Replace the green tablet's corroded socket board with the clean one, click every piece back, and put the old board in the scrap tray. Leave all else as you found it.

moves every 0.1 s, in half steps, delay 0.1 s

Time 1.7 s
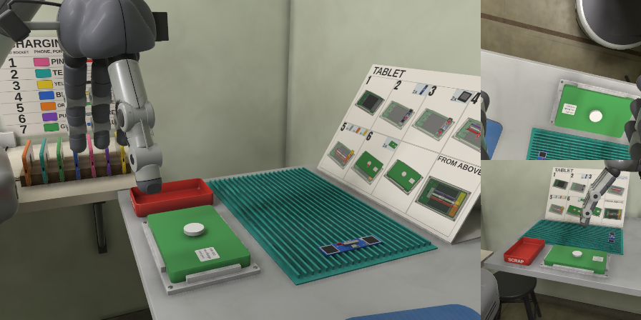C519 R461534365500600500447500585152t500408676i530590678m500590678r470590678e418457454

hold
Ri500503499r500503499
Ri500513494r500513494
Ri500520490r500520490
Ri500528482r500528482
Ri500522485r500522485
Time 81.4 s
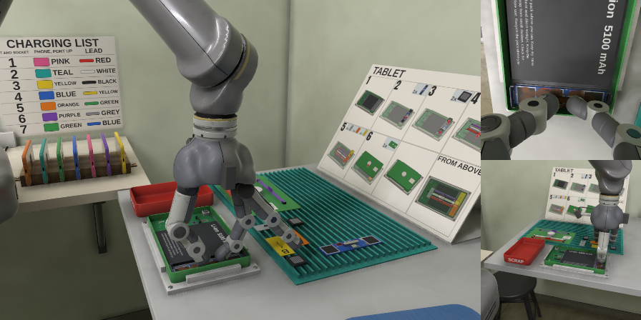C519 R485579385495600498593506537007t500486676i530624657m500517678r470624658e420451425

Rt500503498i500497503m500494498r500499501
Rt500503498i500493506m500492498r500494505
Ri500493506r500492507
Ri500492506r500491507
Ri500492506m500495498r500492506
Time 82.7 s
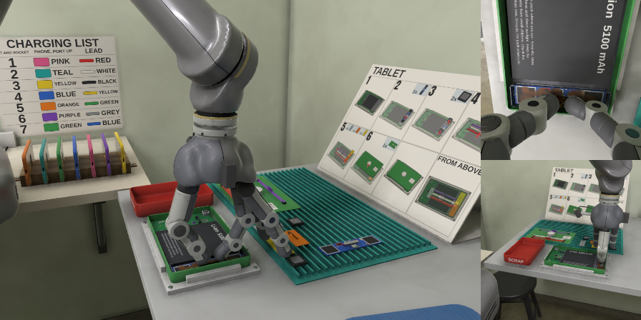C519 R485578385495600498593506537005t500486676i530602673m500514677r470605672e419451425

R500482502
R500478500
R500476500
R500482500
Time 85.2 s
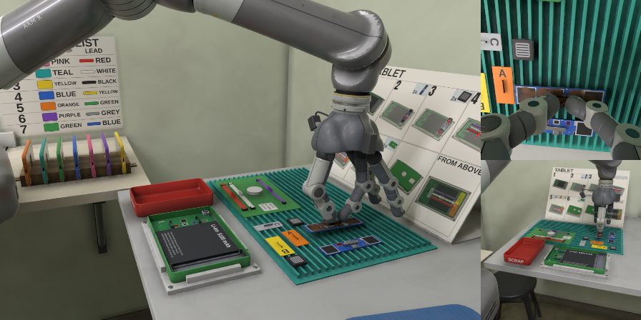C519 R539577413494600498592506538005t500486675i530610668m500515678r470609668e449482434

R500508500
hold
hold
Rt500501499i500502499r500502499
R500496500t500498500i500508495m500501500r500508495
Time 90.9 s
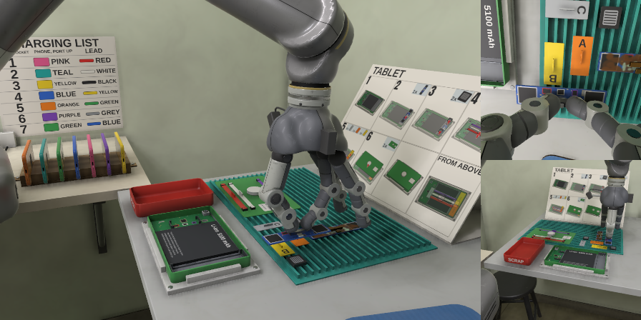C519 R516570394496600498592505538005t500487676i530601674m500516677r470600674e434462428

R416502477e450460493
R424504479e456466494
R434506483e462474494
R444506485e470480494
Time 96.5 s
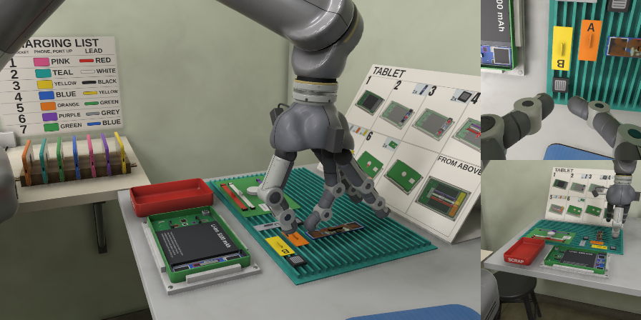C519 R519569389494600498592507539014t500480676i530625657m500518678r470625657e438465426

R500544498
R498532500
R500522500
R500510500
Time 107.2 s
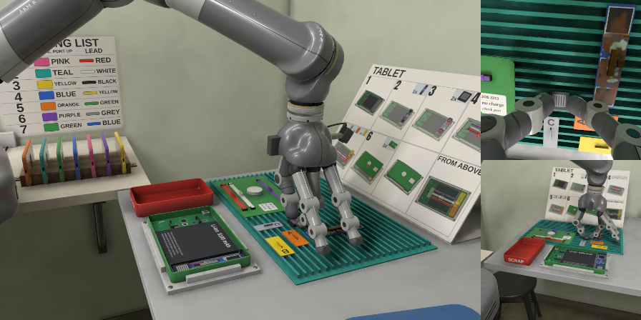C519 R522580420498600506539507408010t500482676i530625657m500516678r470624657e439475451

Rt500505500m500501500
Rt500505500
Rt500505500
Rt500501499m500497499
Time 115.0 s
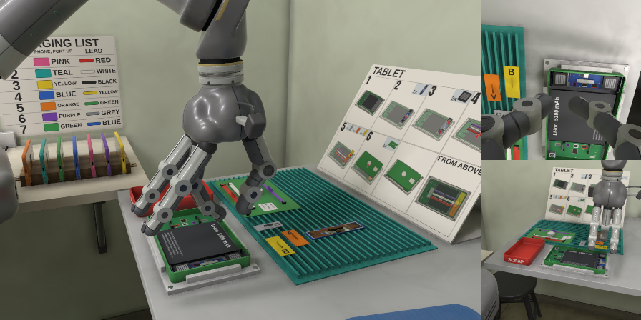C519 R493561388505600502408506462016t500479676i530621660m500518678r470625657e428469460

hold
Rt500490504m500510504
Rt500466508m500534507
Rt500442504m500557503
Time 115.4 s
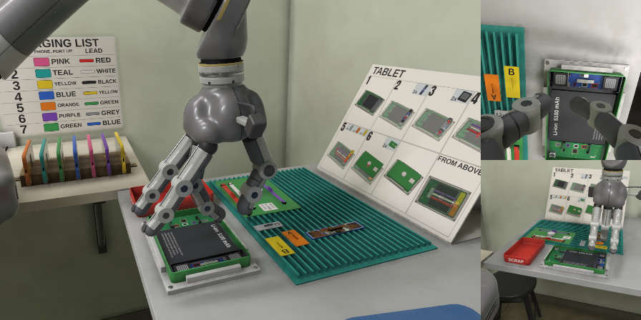C519 R493561388505600502408506462024t500476678i530621660m500523680r470625657e428469460

Rt500441498i500505496m500561496
Rt500453492m500543493
hold
Ri500501499
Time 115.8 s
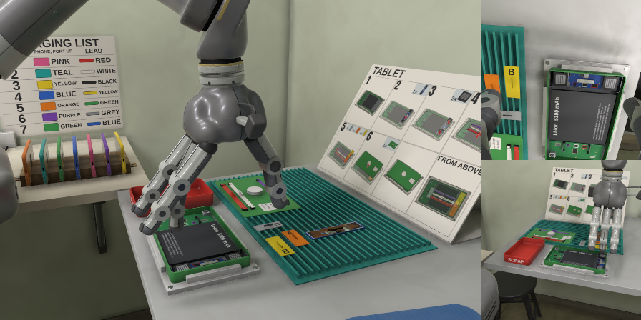C519 R493561388505600502408506462148t500415679i530625657m500586679r470625657e428469460

hold
Rt500502499m500496500
R502500506500498500500t500511500m500488500
R504500514498492500500t500512500m500488500
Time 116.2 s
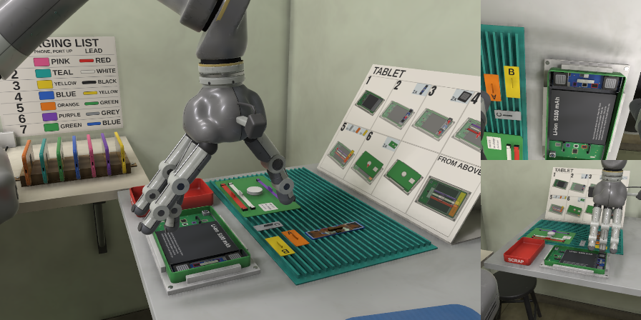C519 R493561388505600502408506462152t500410676i530625656m500587678r470625657e428469460

R506500522498486502500t500511500m500489500
R508502528500482502500t500508500m500489500
R510502534500478500500t500507500m500489500
R512502540500474500500t500506500m500489500
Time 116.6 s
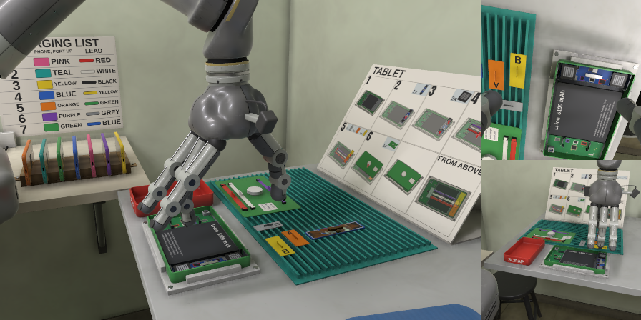C519 R494562394504600502413505452125t500423676i530625656m500572678r470625657e426469462

R513504546498472502500t500506499m500489499
R513504548498472502500t500507499m500489499
R513504548500470502500t500508500m500488500
R513504548500470502500t500508500m500487501
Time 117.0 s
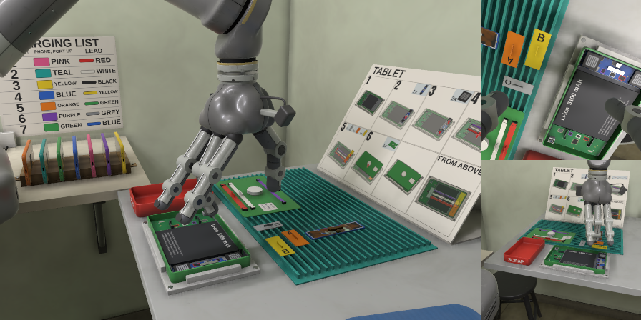C519 R497562404502600502425503434105t500430676i530625656m500559678r470625657e423468464

R513506546500470500500t500509500m500487497
R513508546500470500500t500509500m500488493e492502514
R513506546498472500500t500509500m500488486e494504514
R515508548498472502500t500510500m500488485
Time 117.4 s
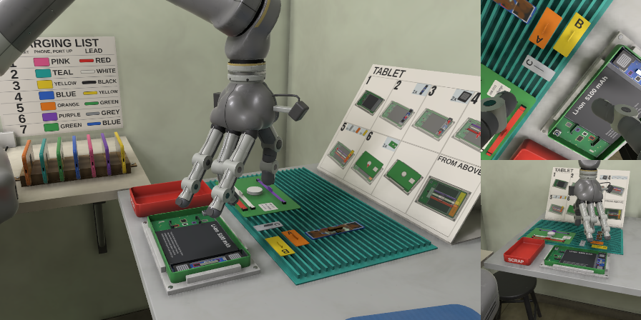C519 R500564414501600502442502418080t500439676i530625656m500543673r470625657e421467466

R513506546500470500500t500510500m500489489
R513508546500470500500t500509498m500490495
R513508546498472500500t500511491m500491499
R513508548498472500500t500512486m500494499
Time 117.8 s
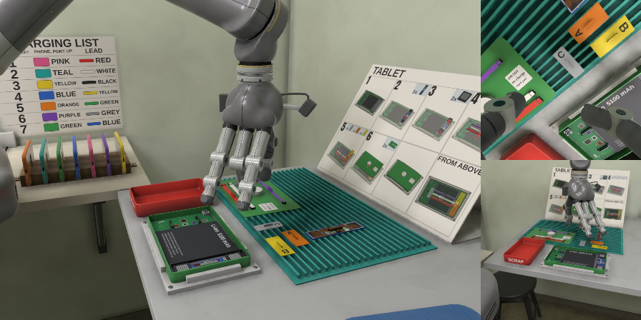C519 R503565425500600501462501407056t500450675i530625656m500529661r470625657e419467467

R513508546498470500500t500512484m500494500
R512510544500470500500t500512489m500495500
R513510546500472500500t500509494
R513508546498472500500t500507498m500497500
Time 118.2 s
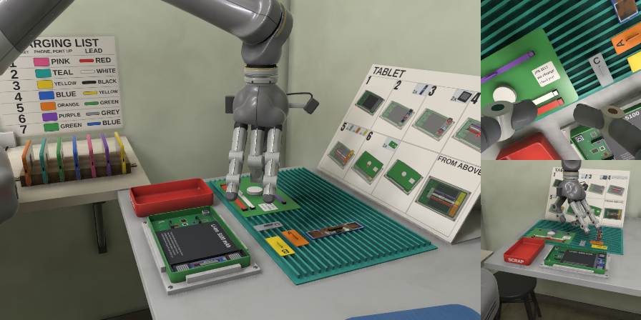C519 R506567435500600500484500401033t500466659i530625656m500522660r470625657e419468469

R513510546498470500500t500505500
R513510546498470500500t500505501
R513512546500470500500t500506501
R511512546500472500500t500505500
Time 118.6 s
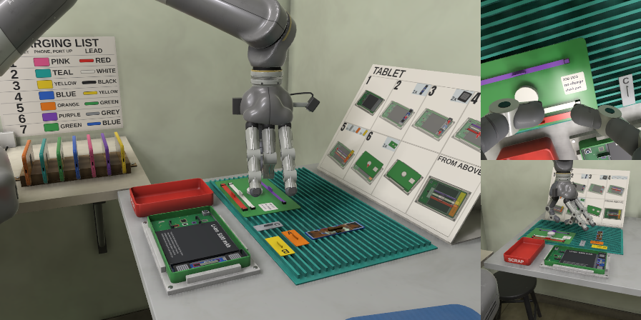C519 R509570445500600498507498400024t500472658i530625656m500520660r470625657e419469471

R512510542498474498500t500500499
R512510540498474498500t500500499i500497503m500498499r500498502
R510510534500478500500t500503500i500499500m500500499r500500499
R508508526500482500500t500502500i500498501m500498499r500499501
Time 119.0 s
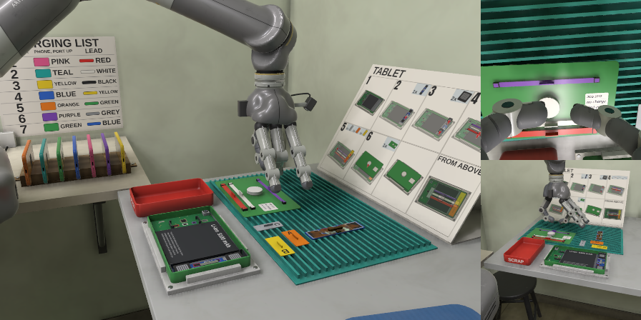C519 R512572454501600497528497404021t500474658i530624657m500519660r470624658e419471472

R506506518500488500500i500498502r500498502
R502504512500492500500t500502500i500505496m500501501r500504496
R502502504i500505496r500503497
Rt500501500i500504496
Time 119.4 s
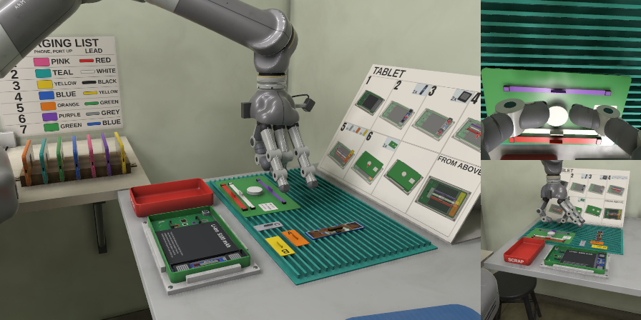C519 R513573458501600496536496407019t500477658i530622660m500519660r470623659e420472473

Rm500501500r500503497
hold
R500502500r500504496
R498516500
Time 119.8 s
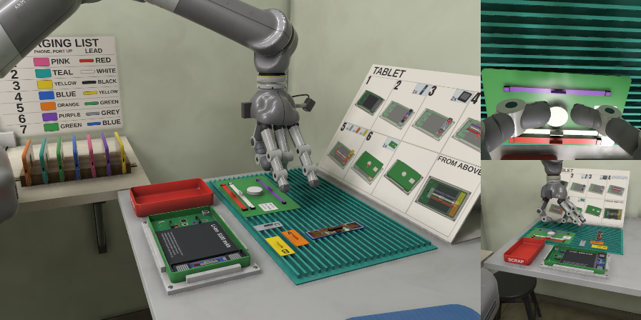C519 R513573458501600497536496407019t500478658i530624657m500520660r470622660e420472473

R498530500
R498534500r500504496e506516512
R500532500r500503497
R500526500
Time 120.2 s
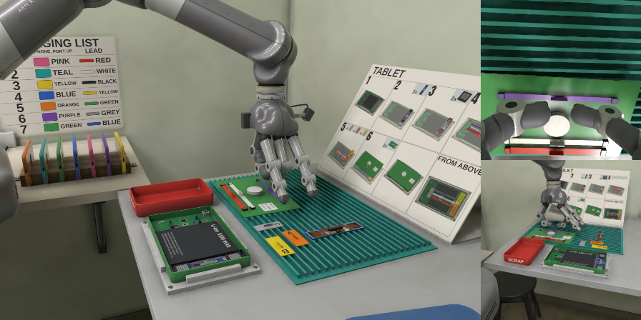C519 R513579458501600497536496407019t500478658i530625657m500520660r470622659e421474474

R500516500
R500508500r500503497
hold
R500500500
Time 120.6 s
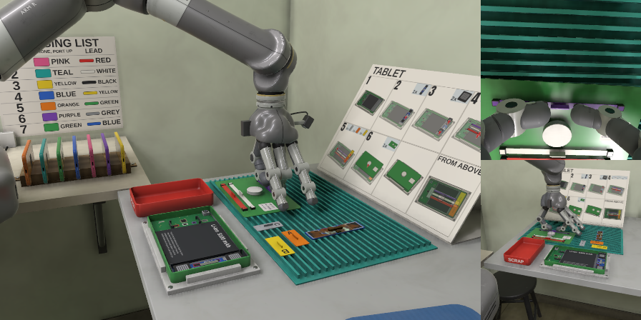C519 R513583458501600497536497407019t500478658i530625657m500520660r470621660e422476475

hold
Rt500504500m500496500
Rt500505500m500495500
Rm500495500
Rt500504500m500495500
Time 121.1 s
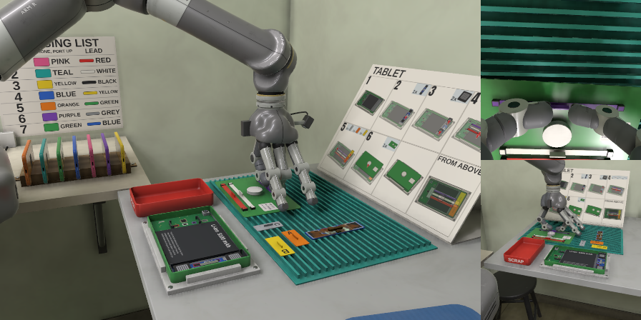C519 R513583458501600497536496407013t500481658i530625657m500517660r470620661e422476475

Rt500500499i500500501m500498499
Ri500496503r500502498
R500500500i500494505m500498498r500501499
R498488496t500501499i500496504m500497499r500500499
R494474488i500501499r500501499
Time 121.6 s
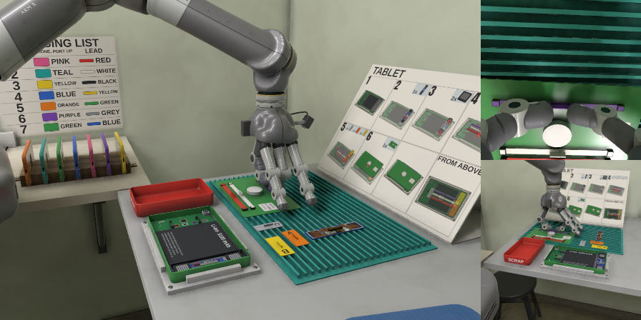C519 R513583458501600497536497407012t500480658i530619662m500516660r470619662e422476475

R482470470
R471474450
R459478430
R453484417500498500500
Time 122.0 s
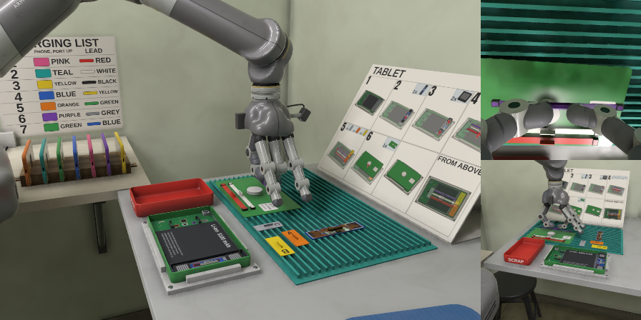C519 R509577452501600497535496407012t500480658i530617664m500516661r470617664e419470472

R449490413
R449494411
R449496413i500503498r500503498e484472470
R451500413
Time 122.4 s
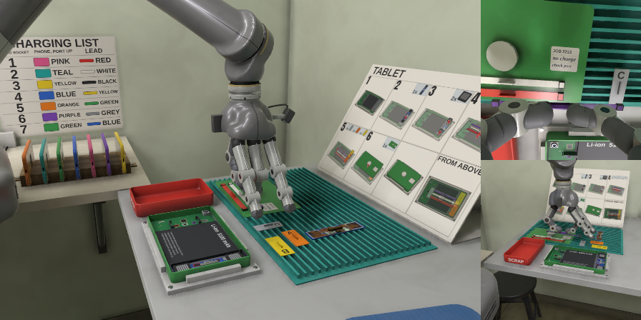C519 R498575433502600497536497407012t500480658i530617664m500516661r470617664e414461464

R455502421498498500500
R459504428
R463506438
R469506446500500502500
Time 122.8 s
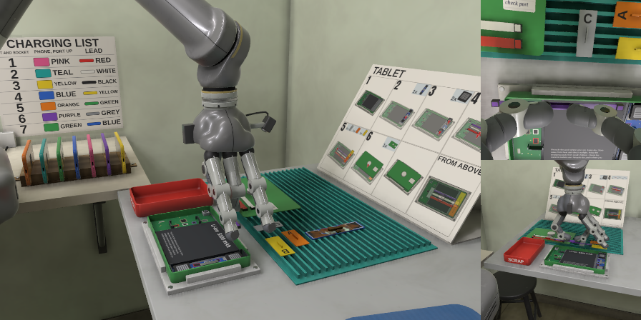C519 R488575415502600497537496407012t500480658i530619662m500516661r470619662e411455456

R476508456
R482510466
R488512482
R494512492
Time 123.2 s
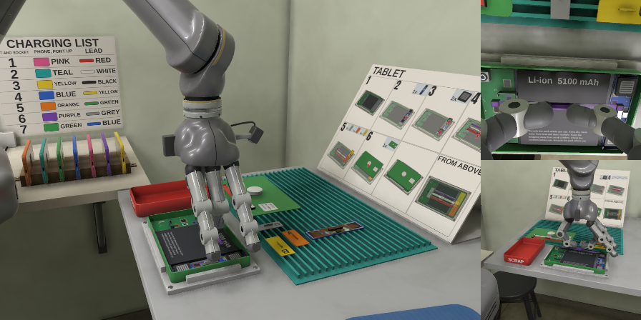C519 R482577405501600497537497407012t500480658i530619662m500516661r470619662e412453451

R498508496
hold
R500500500
hold
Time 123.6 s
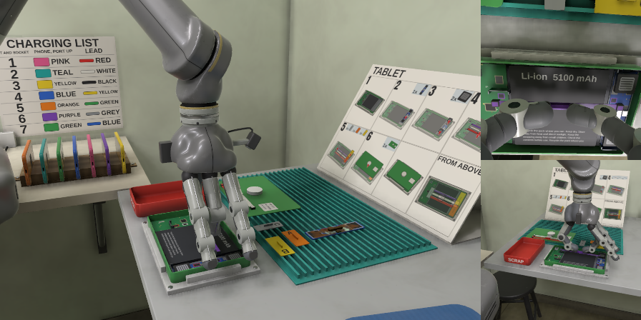C519 R481579404501600497537497407012t500480658i530619662m500516661r470619662e413453451

R500502502500498500500
R498508500504498502500
R498514500506500502500
R500514498504500502500
R500514500
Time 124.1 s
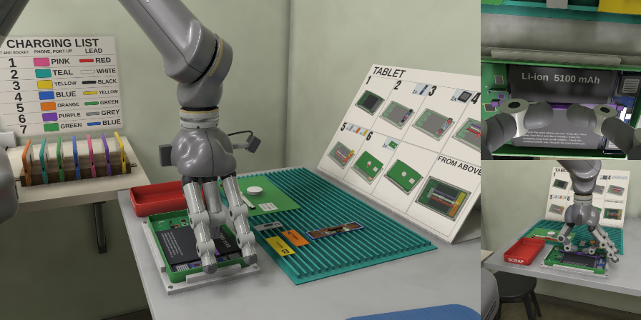C519 R481580404500600499538499408012t500480658i530619662m500516661r470619662e414454450

R500514500
R500516500
R500522500
R500524500
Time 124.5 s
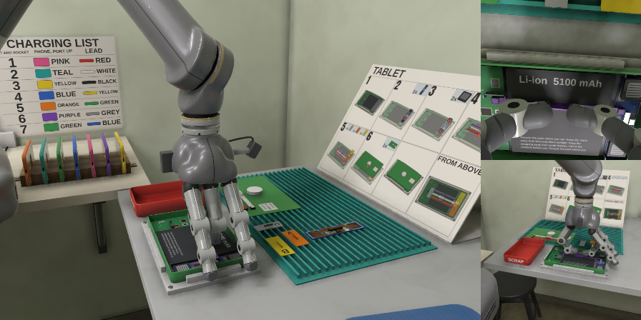C519 R481582404500600500538500408013t500480657i530619662m500516659r470619662e416455450

R498522502
R498516500500500500500
R498504500
R500494500
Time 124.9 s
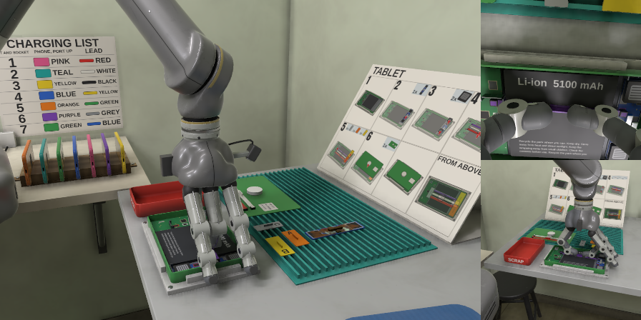C519 R481584404501600500538500408013t500479656i530619662m500516659r470619662e417455450

R500492500
R500494500
R500494502
R500494502
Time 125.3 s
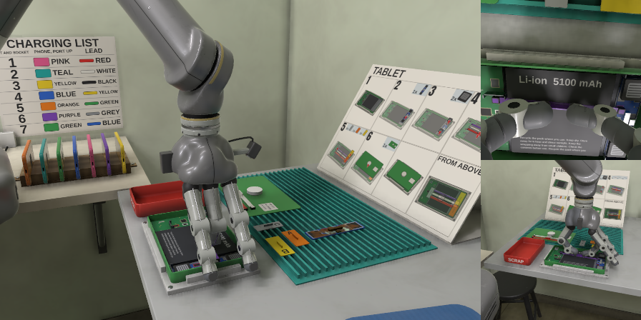C519 R481582404500600500538500408012t500480658i530619662m500516660r470619662e416455450

hold
Rm500497498
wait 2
R500498500t500501500m500498499
R500494500t500499500m500500501
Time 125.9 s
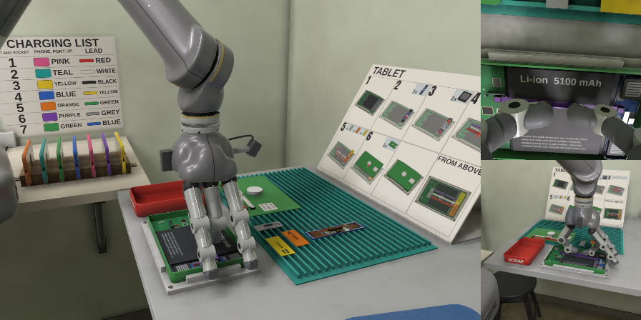C519 R481582404500600500538500408012t500480658i530619662m500516661r470619662e416454450

R500480502t500498500m500502500
R502470510t500497500m500504500
R512466536i500503498m500505499r500503498
R521470564498502500500i500504496m500503499r500504496e478502534
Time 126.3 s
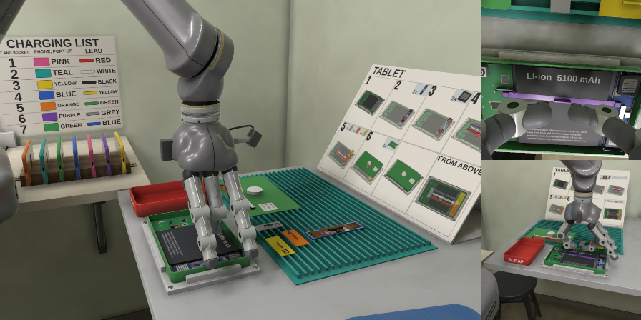C519 R482577406500600500538500408016t500479658i530619662m500518661r470619662e413453449

R527478586i500504496r500504496e481510546
R531488598498502500500i500504496r500504496
R533494602i500505496r500505496
R533498604498502500500
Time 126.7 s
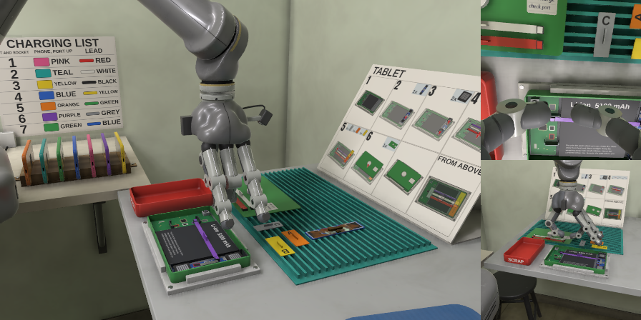C519 R488572425501600498537498407019t500478658i530620661m500520660r470620661e408454458

R533502604498502498500i500505496r500505496
R531506598i500502498r500502498
R525506576
R517504550500502500500i500501499
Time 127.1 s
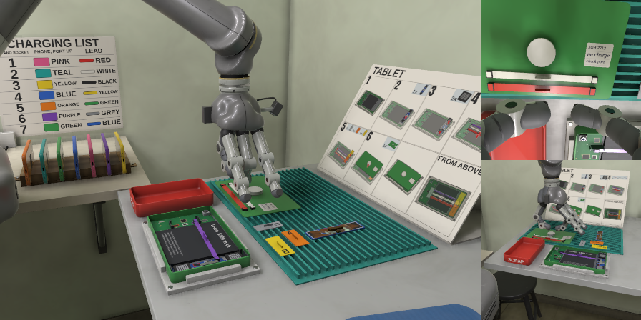C519 R495573447501600497536496407019t500477658i530624658m500520660r470624658e408460468

R508502524r500502498
hold
Rr500503497
hold
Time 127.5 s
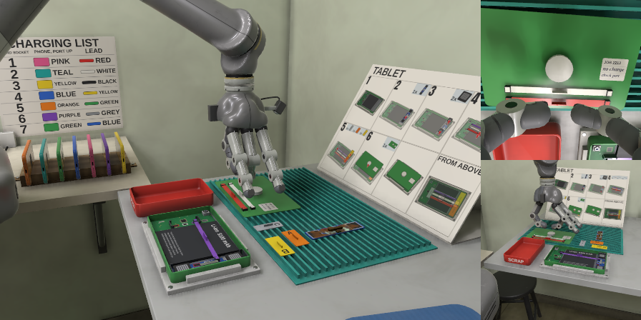C519 R497574452501600496535496406019t500477658i530623658m500520660r470623659e408463472

R500502500
R500514500
R500528498
R502534498
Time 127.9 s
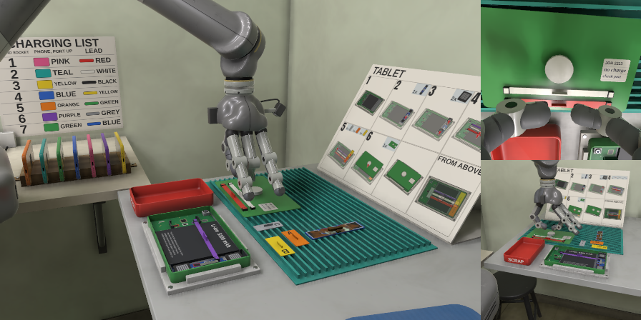C519 R497576452501600497535497406019t500477658i530623658m500520660r470622659e409463472

R502532500
R500526500
R500516498
R500508500
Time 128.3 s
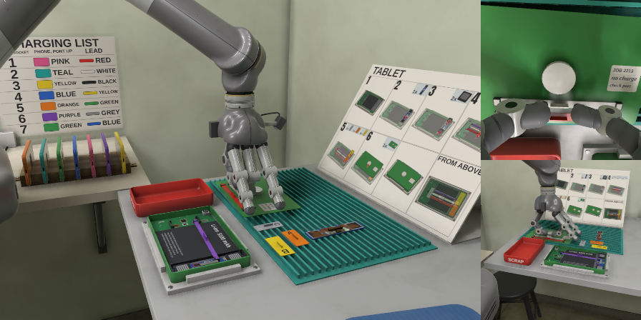C519 R497582452501600496535496406019t500477658i530623658m500520660r470622659e411466473

hold
hold
hold
Rt500505500m500495500r500503498
hold
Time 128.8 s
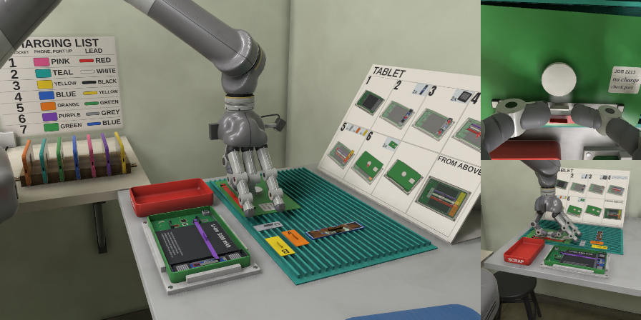C519 R497583452501600497535497406019t500477658i530623658m500520660r470622659e412466473

Rm500495500
Rt500504500m500495500
Rt500500499i500501499m500498498r500499501
Ri500499501r500496504
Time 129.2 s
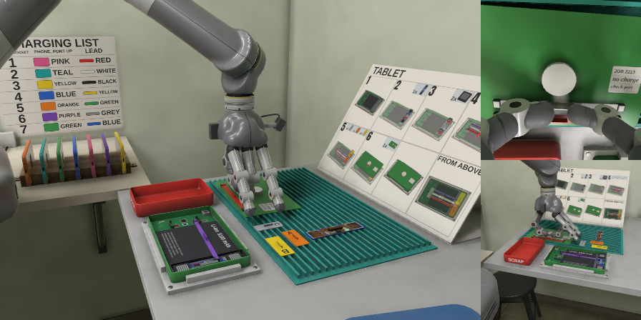C519 R497583452501600497535496406012t500481659i530623658m500517661r470624657e412466473

R498494498i500498502m500498498r500494505
R496480494i500498502
R490470478
R483470454500498500500i500498501r500497502e484476480
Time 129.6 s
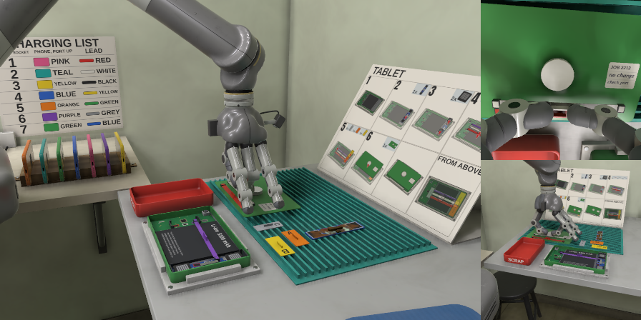C519 R496580451501600497535496406013t500480658i530621660m500516660r470618662e411465473

R475476430
R469482414
R465488406i500496503
R463492406500498500500
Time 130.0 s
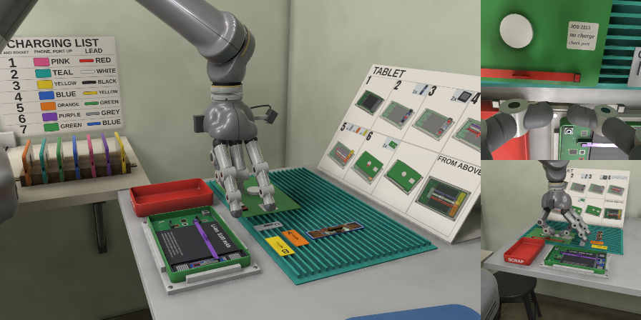C519 R490575435501600497536497407013t500480658i530619661m500516660r470616663e408459466

R465498410
R467502414
R471504424
R475504434
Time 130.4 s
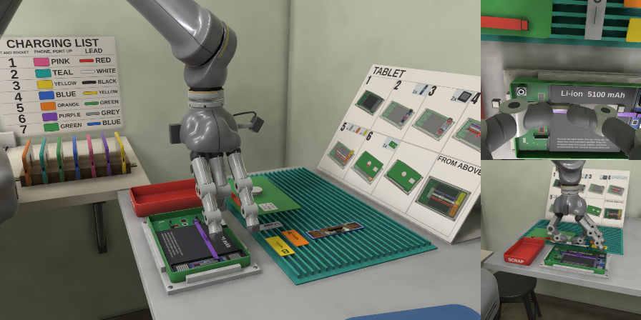C519 R483575415502600497537497407013t500480658i530615664m500516660r470616664e407453456

R479508446498498500500
R484510458
R488512472
R492514484
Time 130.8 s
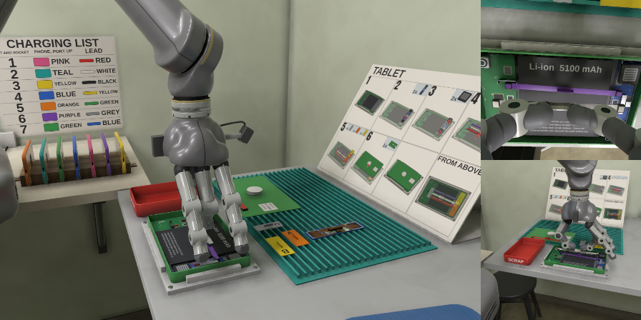C519 R478577404502600497538497407013t500480658i530615665m500516660r470616664e409451450

R498512494
R500506498
hold
hold
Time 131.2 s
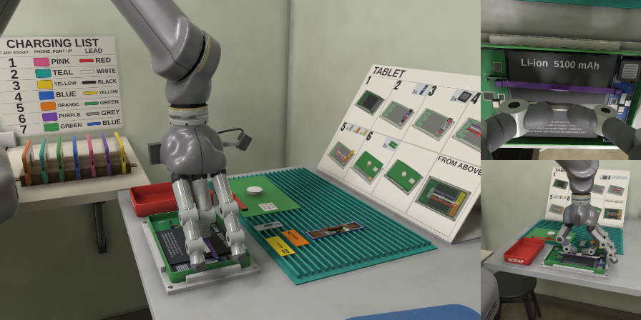C519 R478579403502600497538496407013t500480658i530615665m500516660r470616664e410451450

hold
R500506500504500502500
R500514500508500504500
R502516500
R500512500
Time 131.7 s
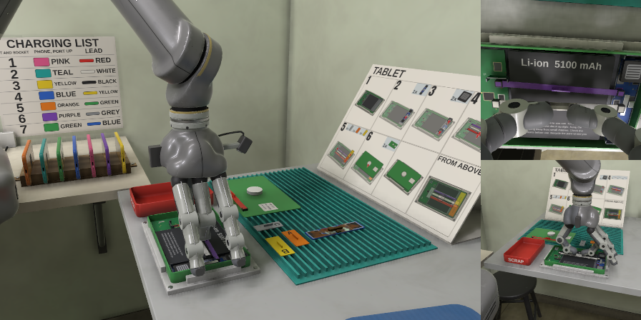C519 R478580403500600500538499407013t500480658i530615665m500516660r470616664e413452448

R498514500
R500516500t500501499m500499500r500499501
R500518500
R500522500
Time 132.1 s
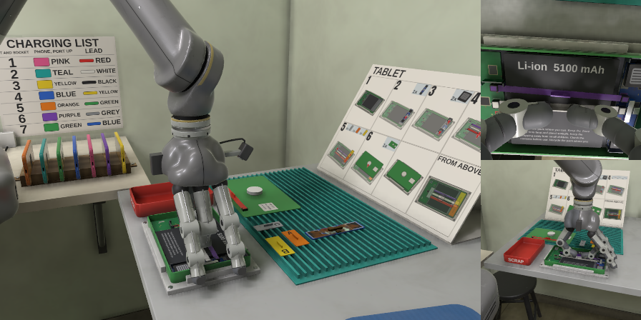C519 R478583403500600500538500407013t500480657i530615665m500516659r470616664e415453448

R500520500m500498501
R500512500
R500502500
R500492500e494498506
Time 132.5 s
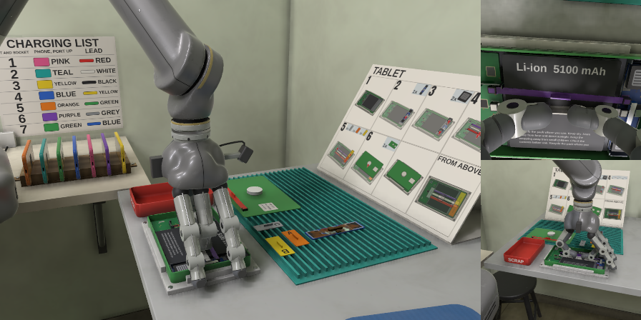C519 R478584403500600500538500407014t500479656i530615665m500517658r470615664e415454448

R500490500t500502501m500497500
R500492502
R500494500
R500494500
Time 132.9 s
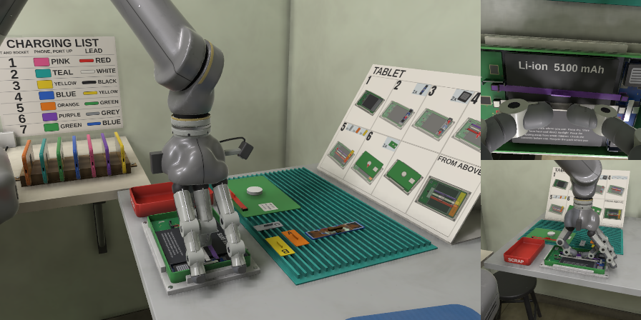C519 R478582403500600500538500407012t500480657i530615665m500516660r470615664e414453449

hold
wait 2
Rt500501500
Rt500504501i500510492m500496501r500509492
hold
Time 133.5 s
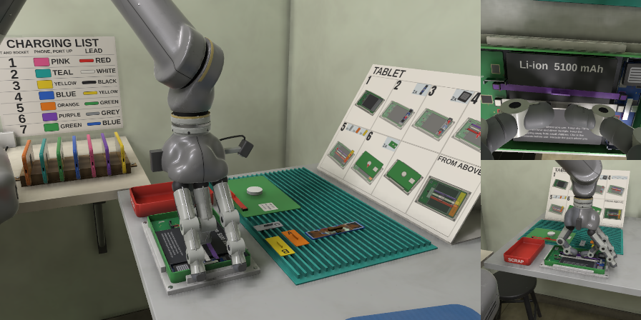C519 R478581403500600500538500407009t500481657i530615665m500514659r470615664e414453449

Rt500505500m500496501
Rt500505500m500495500
Rt500493500m500510500
R500498500t500492500
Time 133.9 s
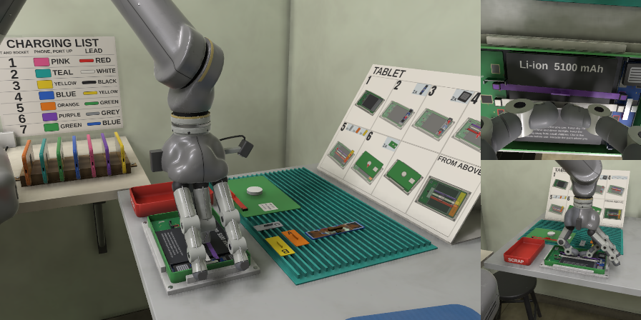C519 R478581403500600500538500407000t500486658i530625657m500509660r470624657e414453449

R500488502
R500474504
R506468522
R515468550
